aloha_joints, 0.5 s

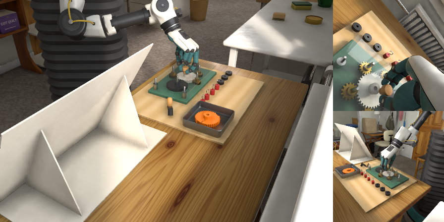R joints -4 30 111 2 -78 38, 407 -428 65, -8 -11 -99, 87 -50 -1, 15, tips 15 31 124, 24 61 125, 6 59 126, -10 43 57, -22 41 51. Torso joints 336. Base. Camera 305 -1421 550, 3 83 -56, 100 -3 1
[-0.067, 0.528, 1.929, 0.033, -1.353, 0.662, 0.15, 0.015, 0.031, 0.124, 0.024, 0.061, 0.125, 0.006, 0.059, 0.126, -0.010, 0.043, 0.057, -0.022, 0.041, 0.051, 0.336, 0.000, 0.000, 0.000]

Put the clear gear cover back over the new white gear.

[-0.068, 0.535, 1.939, 0.039, -1.361, 0.665, 0.32, 0.015, 0.021, 0.124, 0.023, 0.070, 0.126, 0.006, 0.071, 0.125, -0.010, 0.042, 0.058, -0.021, 0.042, 0.052, 0.336, 0.000, 0.000, 0.000]
